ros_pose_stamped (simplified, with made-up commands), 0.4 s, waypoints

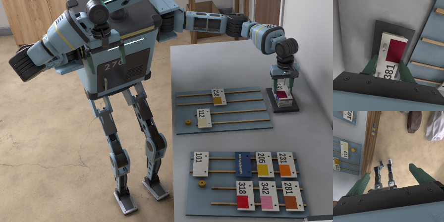R 398 -167 363, 0 0 -100, 0 -100 0, 110. L 569 541 59, 0 0 -100, -48 -88 0, 55. Base. Camera 1655 -552 1088, -73 35 -59, 49 87 -9
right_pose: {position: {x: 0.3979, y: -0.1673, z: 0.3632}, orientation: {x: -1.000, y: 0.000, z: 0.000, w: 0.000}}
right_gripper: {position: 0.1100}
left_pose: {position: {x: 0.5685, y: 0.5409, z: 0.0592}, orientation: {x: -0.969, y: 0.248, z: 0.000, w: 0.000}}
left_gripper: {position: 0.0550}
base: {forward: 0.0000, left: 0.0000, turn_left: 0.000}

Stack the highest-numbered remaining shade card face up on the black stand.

right_pose: {position: {x: 0.3980, y: -0.1672, z: 0.3631}, orientation: {x: -1.000, y: 0.000, z: 0.000, w: 0.000}}
left_pose: {position: {x: 0.5685, y: 0.5409, z: 0.0582}, orientation: {x: -0.969, y: 0.248, z: 0.000, w: 0.001}}
left_gripper: {position: 0.0702}
base: {forward: 0.0001, left: 0.0000, turn_left: 0.000}
